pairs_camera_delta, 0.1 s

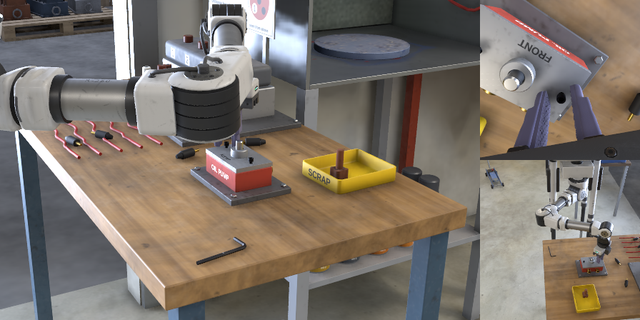R -25 -38 1371, 0 93 37, -96 -10 26, 24. Base. Camera 528, 1 -93 -36

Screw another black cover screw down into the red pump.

rotation rx=+0.0 ry=+0.1 rz=+0.0 grip=-24
